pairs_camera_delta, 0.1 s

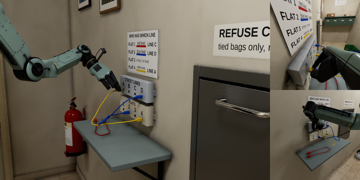R -88 -10 1332, 56 75 34, 33 17 -93, 1, tips 18 42 148, 21 70 151, 8 54 76, -13 52 68. Camera 434, 0 -98 -18

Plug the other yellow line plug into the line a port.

position x=+3 y=+1 z=+3 rotation rx=-1.3 ry=+0.1 rz=-0.7 grip=-1 thumb thumb_x=+5 thumb_y=+23 thumb_z=-8 index index_x=+4 index_y=-24 index_z=-9 middle middle_x=+0 middle_y=+0 middle_z=+0 ring ring_x=+0 ring_y=+0 ring_z=+0
